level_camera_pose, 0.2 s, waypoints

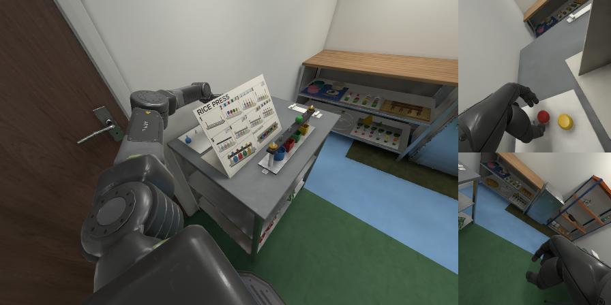R 569 197 -89, 0 100 0, 77 0 64, 12, tips 14 28 125, 15 66 126, 6 43 74, -10 41 66, -22 39 60. L -86 465 764, 0 100 0, -46 0 -89, 43, tips 14 -18 124, 23 -76 125, 6 -76 125, -10 -40 66, -21 -39 59. Base. Head 50 41. Camera 521, -5 70 71, 100 8 0
R642549228500600500577500564012t500500500i500500500m500500500r500500500l500500500 L478616441500600500454500411043t500500500i500500500m500500500r500500500l500500500 B500500500 E500500

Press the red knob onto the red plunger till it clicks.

Rl501500499 L478621440500600500454500411043l500500499 E499500
